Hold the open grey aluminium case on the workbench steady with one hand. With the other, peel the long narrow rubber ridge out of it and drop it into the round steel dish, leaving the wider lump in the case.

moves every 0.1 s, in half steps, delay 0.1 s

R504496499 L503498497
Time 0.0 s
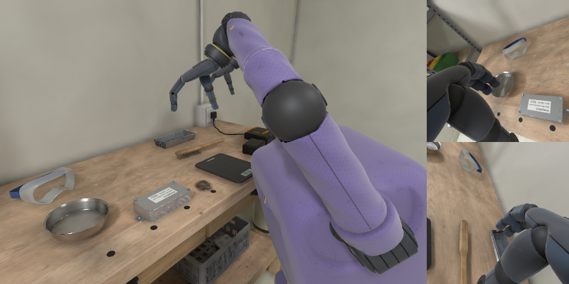C520 R507541520501600500400501492083t517489604i526592607m507592607e577548548 L489532411500600500600501508083t517511604i526408607m507408607e532521347

R506490498 L506490498e485508505
R508476497501500502500e503478501 L508474499e468512511
R508460499e505460502 L508460499501500502500e464508519
R506450498e506448500 L508452497e474498522
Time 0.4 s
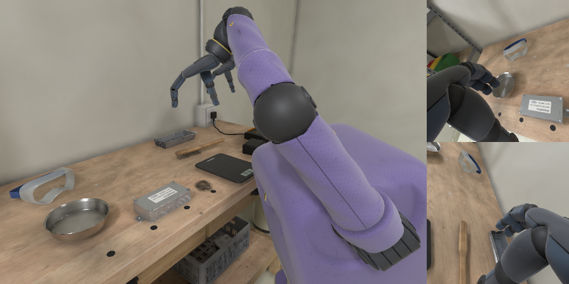C520 R508537520500600500400500492083t517489604i526592607m507592607e578546548 L490528412499600500600501508083t517511604i526408607m507408607e529522348

R503450497e506446498 L503454497e488488521
R499460496e504452499 L497464497e498480513
R495478498e500468500 L495480498499500498500e498484507
Re496486501 L495494498
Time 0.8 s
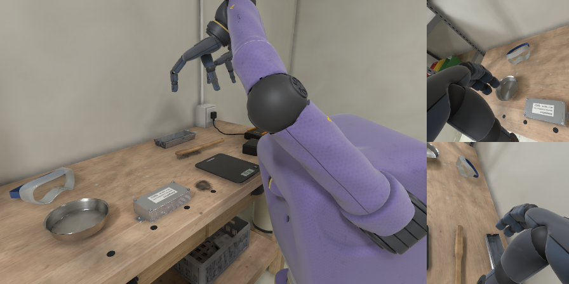C520 R508528520500600500400500492083t517489604i526592607m507592607e580535547 L490519412499600500600501508083t517511604i526408607m507408607e527519351

hold
R501498497500500500500
hold
hold
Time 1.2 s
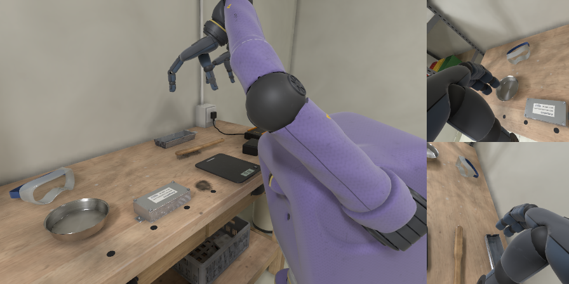C520 R507528520501600500400501492083t517489604i526592607m507592607e580534548 L489520412500600500600500508083t517511604i526408607m507408607e527518352

E500642
hold
hold
hold
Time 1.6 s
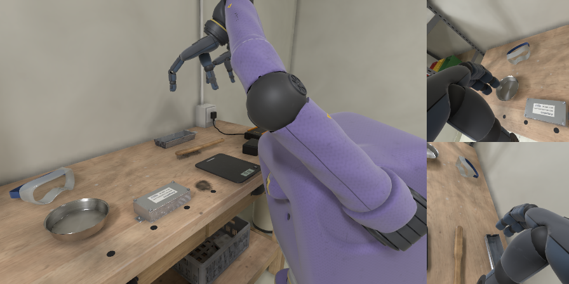C520 R507528520500600500400500492083t517489604i526592607m507592607e580534548 L489520412500600500600500508083t517511604i526408607m507408607e527518352

hold
hold
R502496499
R502496506
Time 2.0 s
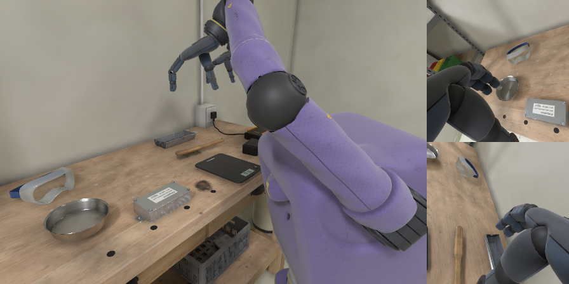C520 R507528520500600500400500492083t517489604i526592607m507592607e580534548 L489520412500600500600500508083t517511604i526408607m507408607e527518352

R501496521496500501500
R499498539495498504500
R496500554494496506500e498526511
R494506568494496506500e500530513
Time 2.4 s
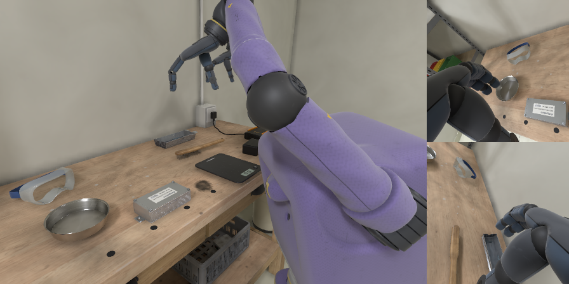C520 R506529528498600497401498490083t517489604i526592607m507592607e579538550 L489520412500600500600500508083t517511604i526408607m507408607e527518352

R494512580492496507500e495538516
R489524591490494508500e488548519
R485536596491492505500e482554517
R481550598491490505500e475554515
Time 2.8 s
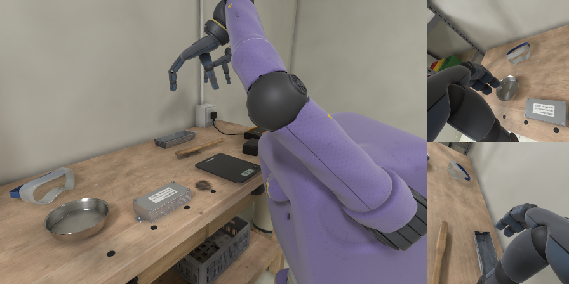C520 R504534547493599489401492486083t517489604i526592607m507592607e577549554 L489519412500600500600500508083t517511604i526408607m507408607e527518351

R475564593493488505500e469554513
R469576587495486504500
R462586574497482503500
R455592560499480503500e444546503
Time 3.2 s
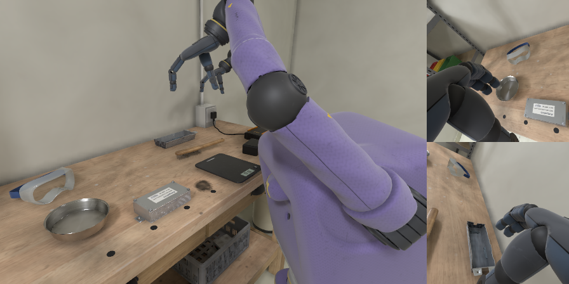C520 R497551567492598482404488475083t517489604i526592607m507592607e569560556 L489519412500600500600500508083t517511604i526408607m507408607e527518351

R450594545503476501500e433546496
R446592527504474499500e427538489 Le501500502
R448584514506472500500e430526486
R448570503511470501500e430516480
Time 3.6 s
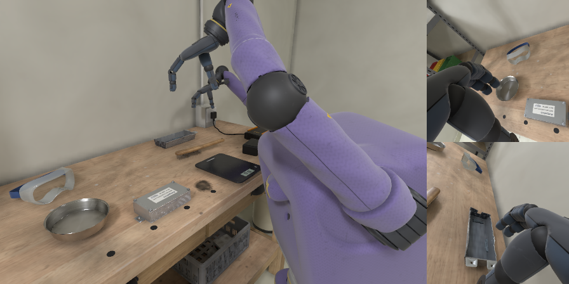C520 R486570574495598482409488460083t517489604i526592607m507592607e558567555 L489520412500600500600500508083t517511604i526408607m507408607e527518351

R449562494512472498500e431506477
R454548488513472500500e436498475
R459536487513474500500e442490473
R468526486513476500500
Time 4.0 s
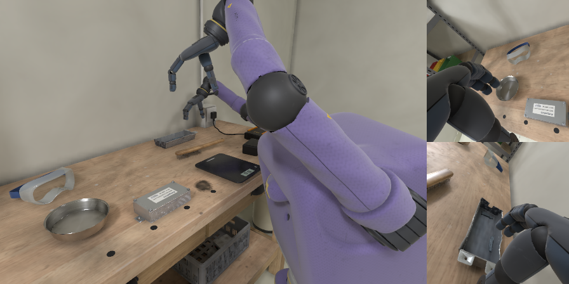C520 R475583573499599489421492440083t517489604i526592607m507592607e545568551 L489520411500600500600500508083t517511604i526408607m507408607e527518351

R474516486513478500500
R479510488513482500500
R485504488511486501500
R493500492507490502500
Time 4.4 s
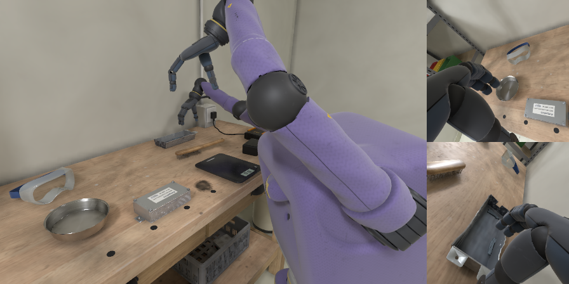C520 R469587571500600497431498428083t517489604i526592607m507592607e535566546 L489520412500600500600500508083t517511604i526408607m507408607e527518351

R498498494504494501500
hold
hold
hold
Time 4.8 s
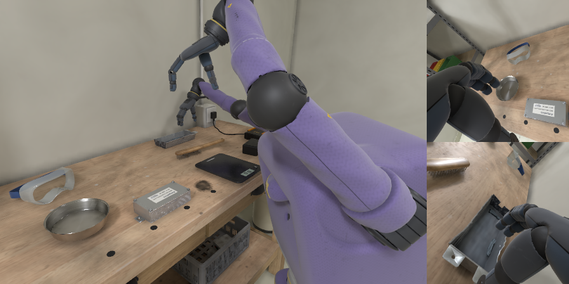C520 R468587571500600500434500425083t517489604i526592607m507592607e532564544 L489519412500600500600500508083t517511604i526408607m507408607e527518351

hold
hold
R504496494
R506494494
R506494494
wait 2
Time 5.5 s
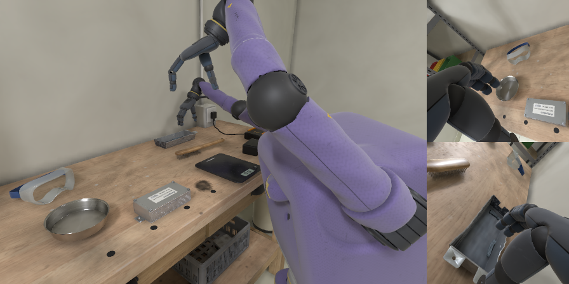C520 R469587570500600500434500425083t517489604i526592607m507592607e533565545 L489519412500600500600500508083t517511604i526408607m507408607e527518351

hold
Lt509494502i500497499m500497499
Lt536472499i500489497m500489497
Lt551446486i500473488m500473488
Lt541426469i500472486m500472486
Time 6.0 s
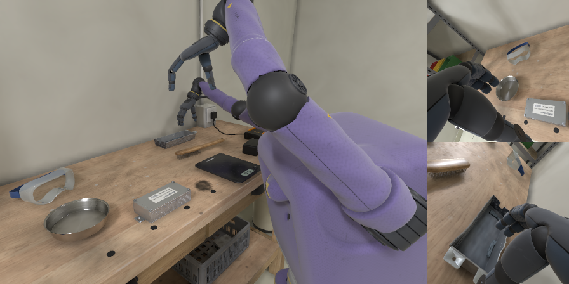C520 R469587570500600500434500425083t517489604i526592607m507592607e533565545 L489519412500600500600500508077t548490605i526398604m507398604e527518351

Lt505423459i500477485m500477485
Lt486444467i500488490m500488490
Lt485472481i500493493m500493493
Lt489489493i500496496m500496496
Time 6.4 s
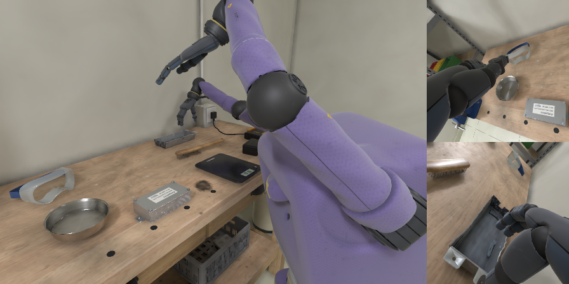C520 R469587570500600500434500425083t517489604i526592607m507592607e533565545 L489519412500600500600500508026t560417566i526375590m507375590e527518351

Rt500501500i500499500m500499500 Lt494497500i500497497m500497497
R505498496t500503501i500498500 Li500498498m500498498
R505500496t500508502i500494501m500497500 Li500498498m500498498
R505504496t500505501i500495500m500495500
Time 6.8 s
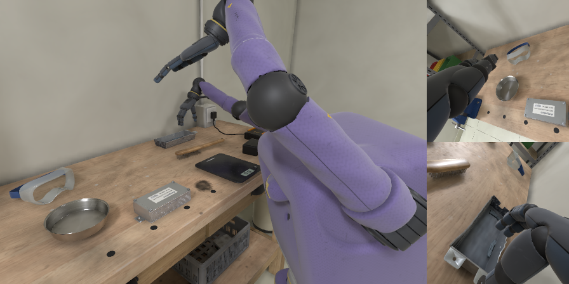C520 R469587570500600500434500425083t517492605i526590607m507590607e534566545 L489519412500600500600500508025t552412564i526372586m507372586e527518351

R505508496t500505501i500494500m500494500e506502504 Lt500500499
R507510495500498500500t500504500i500489500m500489500
R509512497t500505500i500494500m500494500 Lt499500500
R507514495t500511500i500488500m500488500
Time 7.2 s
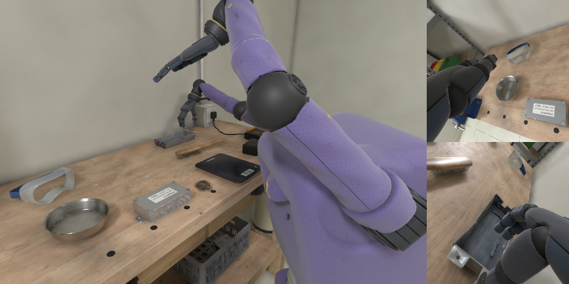C520 R469590570500600500434500425067t517498606i526581607m507581607e536567547 L489519412500600500600500508026t552412563i526371585m507371585e527518351

R507516495500498500500t500510500i500489500m500489500
R507516495t500510500i500488500m500488500
R508514497t500510500i500488500m500488500
R507516495t500510500i500489500m500489500
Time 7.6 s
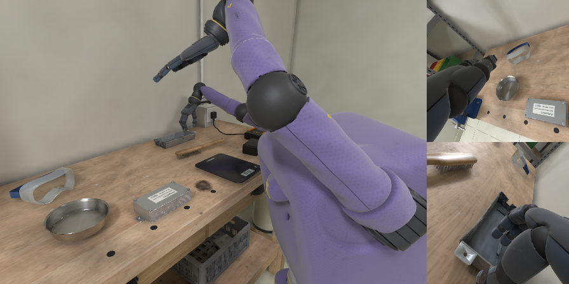C520 R470594570500600500435500424043t517510606i526568607m507568607e539569548 L489519412500600500600500508026t551412564i526371585m507371585e527518351

R507518495t500509500i500494500m500494500
R505520496t500509500i500495500m500495500
R505522496t500504499i500494498m500496499
R503520497t500504500i500497500m500497500
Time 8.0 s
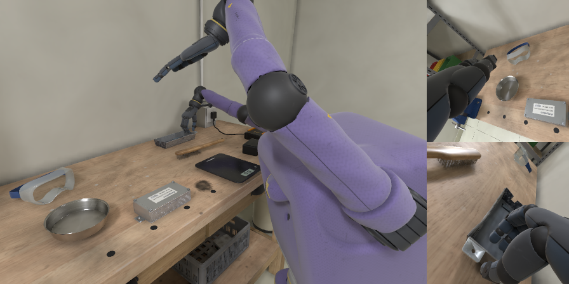C520 R471598570500600500435500424026t517519606i526561607m507561607e541571549 L489519412500600500600500508026t551412564i526371585m507371585e527518351

R504518499t500506498i500495498m500497499
R504512499t501512497i500492498m500496499
R503508497t500504500i500496500m500496500
Ri500498501m500498501
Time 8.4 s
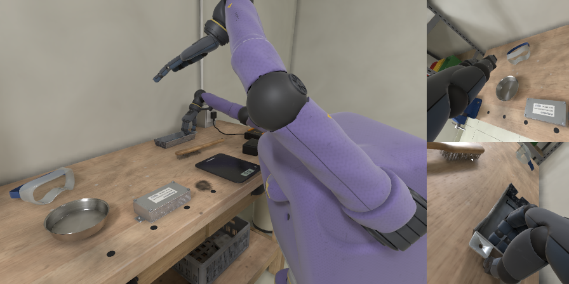C520 R471603570500600500435500424011t517528604i526554605m507554605e542573550 L489519412500600500600500508026t551412564i526371585m507371585e527518351

R503498497500498500500t500499501i500499500m500501501
Rt501511497i500492497m500496499
Rt500504500i500496500m500496500
hold
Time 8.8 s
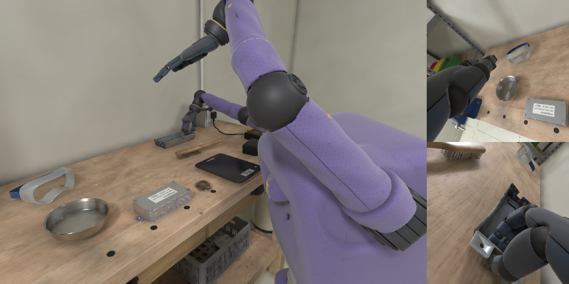C520 R471603570500600500436500424006t518530604i526552605m507552605e542573550 L489519412500600500600500508026t551412564i526371585m507371585e527518351

Rt499498501i500501501m500502501
Rt500509497i500494497m500497499
Rt502518493i500487494m500494497
Rt500502499i500497499m500499500
Rt501506498i500495498m500499500
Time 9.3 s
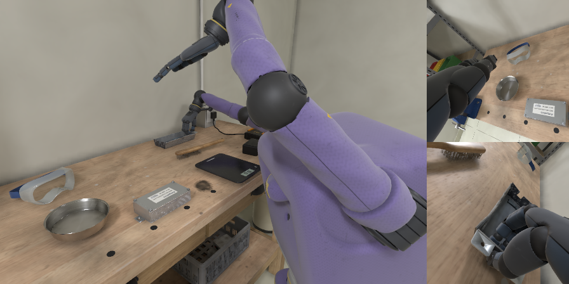C520 R471603570500600500436500424000t517535604i526548605m507548605e542573550 L489519412500600500600500508026t551412564i526371585m507371585e527518351

Rt501509496i500493497m500498499
Rt502518493i500488494m500495498
Rt502519491i500487493m500494497
Ri500486493m500494497
Rt502519491m500493497
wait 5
R499496492
R494496483500502500500
R484496472
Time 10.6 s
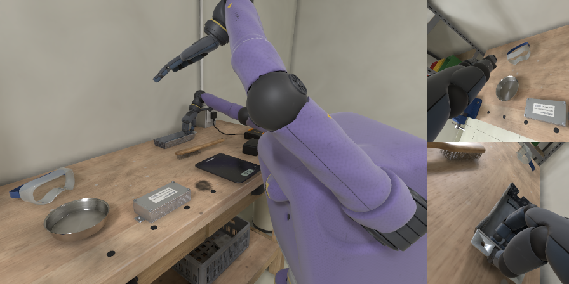C520 R470603569500600500435500424000t517535604i526548605m507548605e542573550 L489519412500600500600500508026t551412564i526371585m507371585e527518351

R476496462501502502500
R470496451501504502500
R469496447500504500500
R466496444500504500500
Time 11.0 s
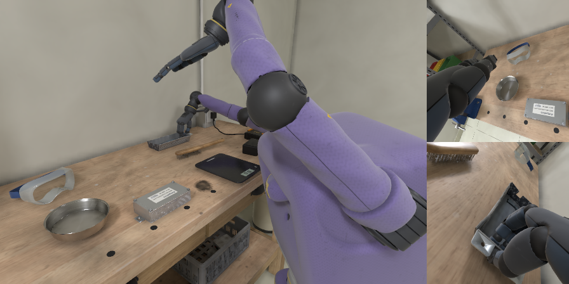C520 R464603561500600500433500425000t517535604i526548605m507548605e541574549 L489519412500600500600500508026t551412564i526371585m507371585e527518351

R464496445500504500500
R465494447500504500500 L503502497502500499500
R464494445500504500500 L501506497506502500500
R466496444501506502500 L497514499510504499500e494510477
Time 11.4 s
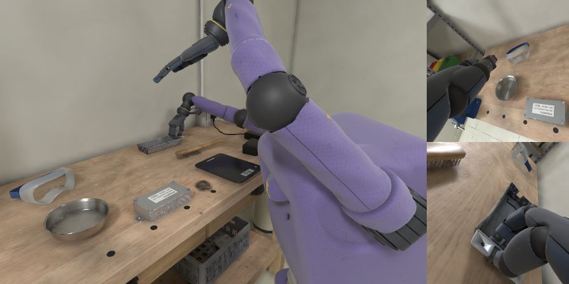C520 R456603550501600500431501427000t517535604i526548605m507548605e537576547 L489520412500600501600500508026t551412564i526371585m507371585e527518351

R470496443499506503500 L497522499514506497500e491512469
R474496443498508501500 L497530499518508498500e488518460
R475496441500512500500 L494536500522510497500e486528452
R478496438500516500500 L493538498522512497500e486530452
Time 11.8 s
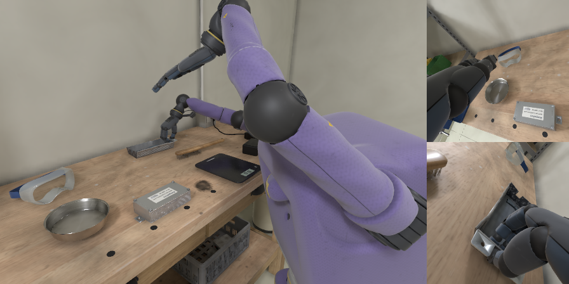C520 R448603536500600500426500433000t517535604i526548605m507548605e533578544 L488527412503599515600497501026t551412564i526371585m507371585e524522342

R482496436500518500500 L493538498522512497500e484538453
R487494437500518500500e492500494 L494538500524510496500e479544458
R487496437498520501500 L492540501524510496500
R487494437498520501500 L494540500525510498500
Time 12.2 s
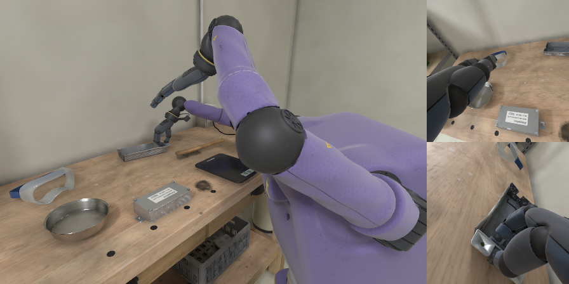C520 R444603525500600500418501442000t517535604i526548605m507548605e532578544 L486535413507595529600495493026t551412564i526371585m507371585e521528334

R489496436500520500500 L494540500525510498500
R491496437500522500500 L492538501522512497500
R494496439500526500500 L492538501522512497500
R497496442500528500500 L494540500524510496500
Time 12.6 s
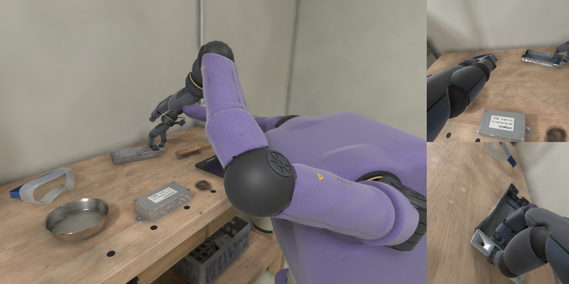C520 R441603512500600500410501457000t517535604i526548605m507548605e529579542 L484544414513589544599494484026t551412564i526371585m507371585e518540326

R501496442498530501500 L493540498524510496500
R504496444498530501500 L492540501522510497500
R504496444500530500500 L492538503522510497500
R504496444500532500500 L494534500520510497500
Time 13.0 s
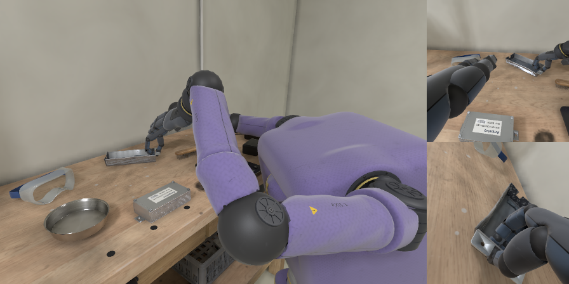C520 R440603498500600500402500481000t517535604i526548605m507548605e525580539 L482554415520578559596495474026t551412564i526371585m507371585e515556319

R504496444500532500500e470498474 L496530499518508498500
R505496447498532501500 L497520499512506498500e502534487
R509496452498532501500 L500512500508504499500e502518493
R511498458499532498500 L500504500
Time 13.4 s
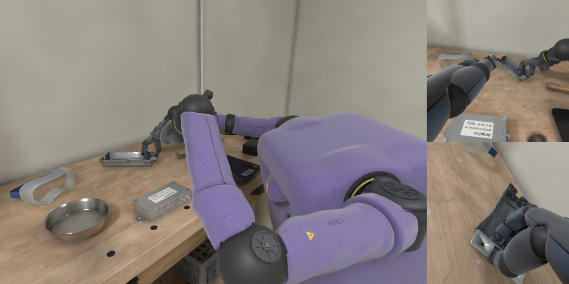C520 R440603487499600500400499506000t517535604i526548605m507548605e520580534 L481558416524572565595496469026t551412564i526371585m507371585e516564317

R512496460499532498500
R513496464500532500500
R514496466500532500500 L504498499
R514498468500532500500
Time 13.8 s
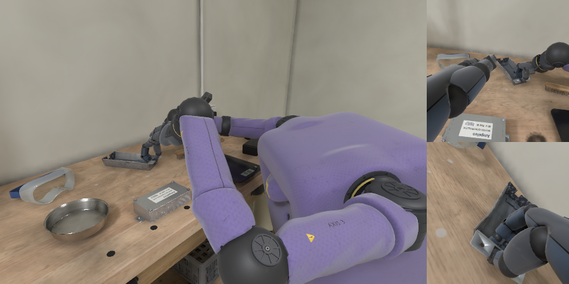C520 R442603479500600500404500529000t517535604i526548605m507548605e514580527 L481559416524571566595496469026t551412564i526371585m507371585e516564316

R515498469500532500500
R515496471499530498500
R515498476499530498500
R512498481500528500500
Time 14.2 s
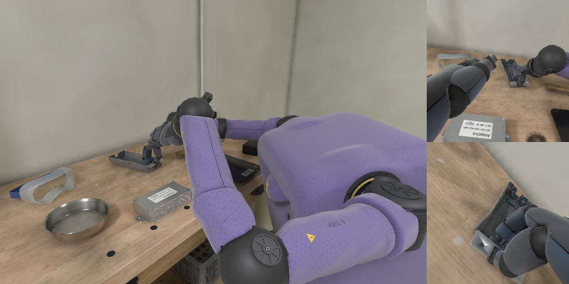C520 R445603473500600500414500551000t517535604i526548605m507548605e509581520 L481559416524571566595496469026t551412564i526371585m507371585e516564316

R511498483500524500500e483488476
R509498489500518500500e488482483
R506498494500512500500e492486488
R505498496
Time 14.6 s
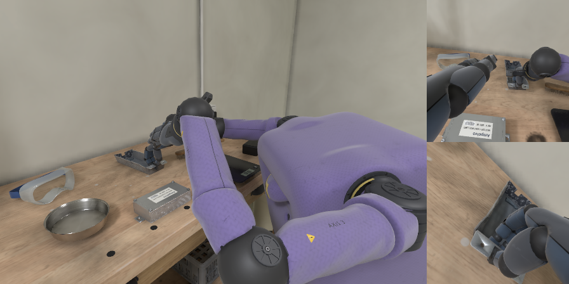C520 R446603470499600500422499562000t517535604i526548605m507548605e507578517 L481559415524571566595496469026t551412564i526371585m507371585e516564316

hold
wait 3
L504496499
L504494499
hold
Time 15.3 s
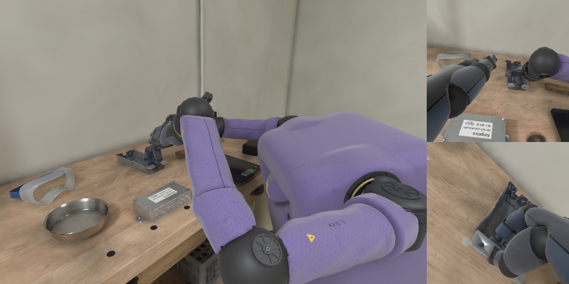C520 R446603470500600500422499563000t517535604i526548605m507548605e506578517 L481559415524571566595496469026t551412564i526371585m507371585e516564316

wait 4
Rt501510497i500493497m500496499
Rt499500500i500501500m500501500
Rt500498500i500502500m500502500
hold
hold
hold
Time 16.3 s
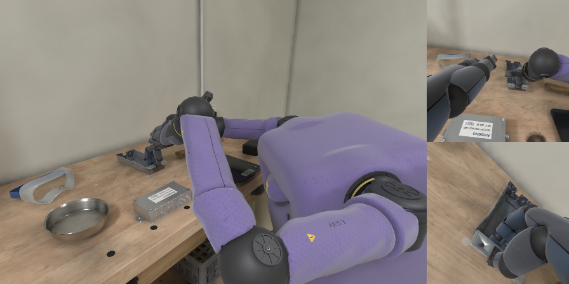C520 R447603470500600500422500563001t517533604i526550605m507550605e506578517 L481558415524571566595496469026t551412564i526371585m507371585e516564316

Rt500497500i500502500m500503500
R502496499e497492497
R502490499t500494500i500504500m500505500e497484499
R502480499t500494501i500504501m500504501e497480497
R503472501499500498500i500504501m500504501e497474497
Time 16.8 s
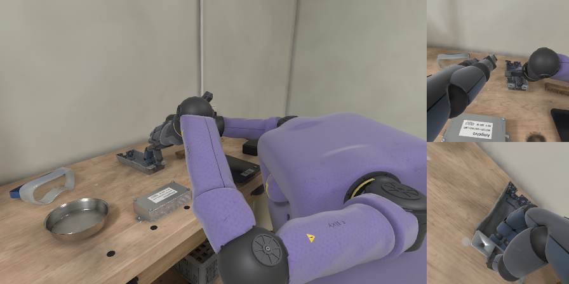C520 R446602470500600500422500563009t517529604i526553605m507553605e506575517 L481558415524571566595496469026t551412564i526371585m507371585e516564316

R501466504499500496500t500496501e497466499
R495462510496500495500t500498501e501460502 L503500501
R489462518492500490500e503460503 L504502505
R484468527488498483500t500502500i500498500m500499500e503470503 L508508518
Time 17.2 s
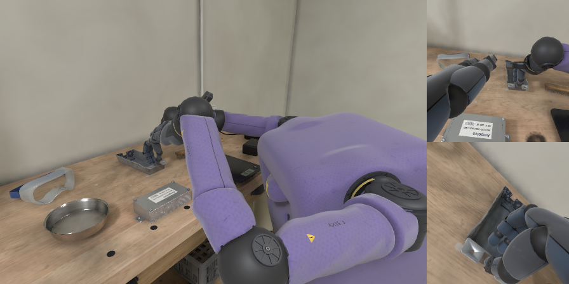C520 R446596471502600499422502563016t517525605i526556606m507556606e506569518 L481558415524571566595496469026t551412564i526371585m507371585e516564316

R476476536484496478500t501506499i500496499m500498500e500484500 L510518535
R471484544481496475500t500503500i500498500m500499500e499490496 L513528555
R468484547481496475500t501507498i500495498m500498499 L518538572500498500500
R468484547481496475500t500500501i500499500m500499500 L523546585
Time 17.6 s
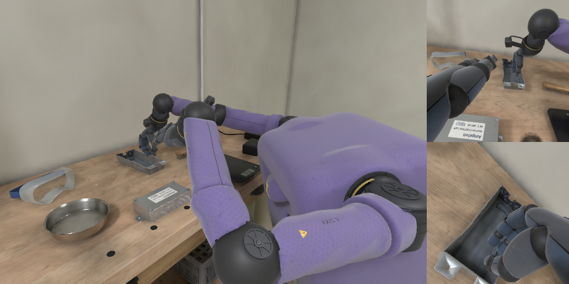C520 R440591480520597485423525559010t517528605i526554606m507554606e507563518 L483564425524571566595496469026t551412564i526371585m507371585e512565324

R468488547482496472500t500505499i500495499m500498500 L522552590500498500500
R471490544483496474500t500499500i500500501m500501500 L518552589
R475490538484498478500t500506498i500495498m500498499 L516550588500498500500
R483490529488498485500t500497501i500501501m500500501 L505552583e487522572
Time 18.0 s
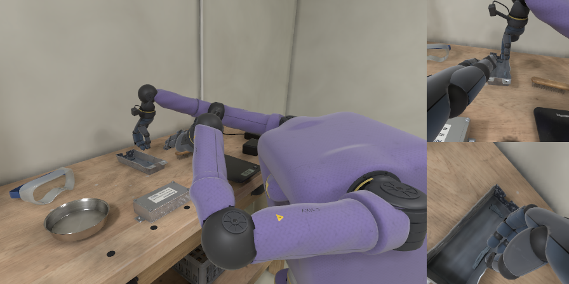C520 R434588489540587472429548551005t517531604i526552606m507552606e503560509 L487575444524572566595496470026t551412564i526371585m507371585e508570339

R489492518492498490500 L488556576e491524567
R498496511496500495500 L473554562501498502500e497528558
R503496503499500498500 L464548548e500528549
L467538535e500514538
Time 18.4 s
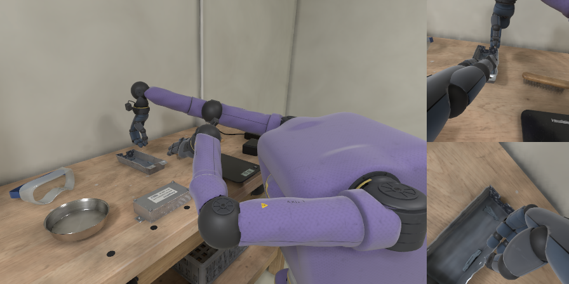C520 R432588493546583468432556547008t517529605i526552607m507552607e501557503 L484586459523572566596496471026t551412564i526371585m507371585e507573350

L476526521e500496523
L484512510e499488511
R506498498
hold
